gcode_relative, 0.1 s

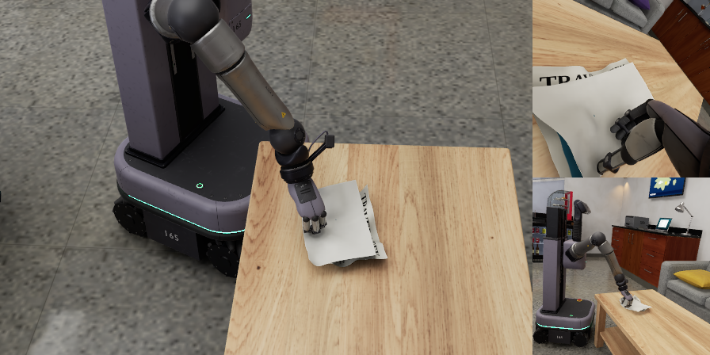R 478 -292 442, -5 20 -98, 75 -64 -17, 32, tips 7 -2 105, 18 43 104, 4 42 104, -10 39 102. Camera 1108 -1379 1699, -42 61 -67, 85 53 -5

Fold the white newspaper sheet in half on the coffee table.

G91 G1 X0.0 Y0.0 Z0.0 A0.0 B0.0 C0.0 S43.6
M100 (thumb) -0.2 -0.8 -1.2
